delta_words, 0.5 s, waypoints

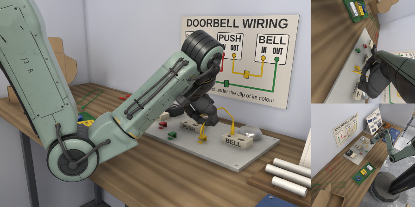R 148 280 734, 53 83 17, -47 12 87, 0, tips 23 46 129, 26 62 131, 8 52 77, -13 50 69. Camera 377, 0 29 96, 100 0 0

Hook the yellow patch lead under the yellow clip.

R right 7 down 58 near 19 tipaway 10 cw 22 tipleft 6t500507497i500493496m500501499r500501499
